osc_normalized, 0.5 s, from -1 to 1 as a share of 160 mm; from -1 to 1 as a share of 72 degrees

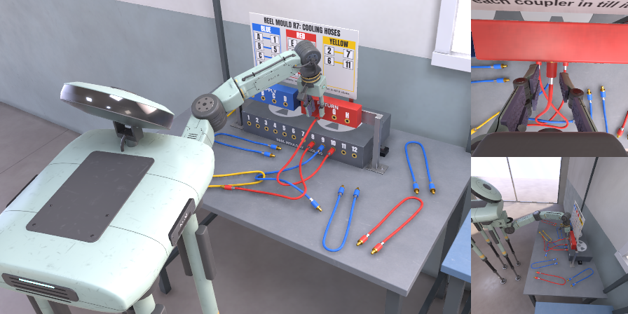R 841 -284 221, 20 -6 -98, -27 -96 0, 30. Base. Camera -675 -620 1210, 73 32 -60, 32 -94 -11

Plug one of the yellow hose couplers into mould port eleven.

[-0.300, 0.628, 0.052, 0.003, 0.001, 0.445, 0.49, -0.002, 0.000, 0.000]
